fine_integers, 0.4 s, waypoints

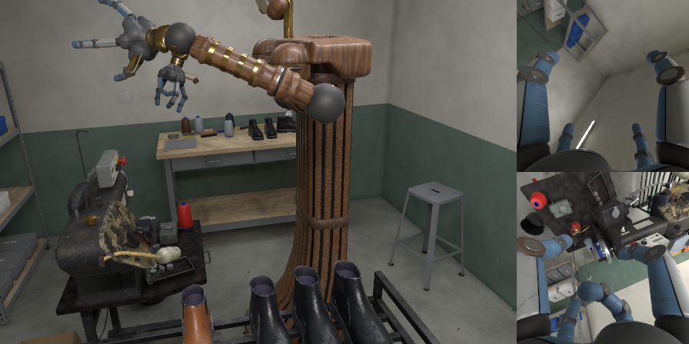R 590 -130 1480, 40 25 -88, 75 47 47, 39, tips 0 -85 179, 52 0 179, 0 -26 113, -52 0 179. L 661 439 1781, 75 -66 0, 66 75 -4, 195, tips 0 110 179, 110 0 179, 0 -110 179, -110 0 179. Base. Camera 403 1738 1823, -12 -93 -36, -99 14 -4
59035,-13012,148036,13765,24812,6215,3928,0,-8457,17871,5228,2,17897,1,-2570,11317,-5238,2,17890,66146,43890,178076,5405,15139,-5989,19540,0,10977,17882,10984,0,17878,0,-10982,17879,-10984,0,17879,0,0,0

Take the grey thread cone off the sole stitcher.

59074,-12927,148030,13766,24809,6182,3896,0,-8462,17821,5191,2,17889,1,-2566,11304,-5273,3,17884,66178,44002,178038,5397,15125,-5994,19540,0,10979,17881,10986,0,17877,0,-10985,17877,-10986,0,17877,-104,-214,-166
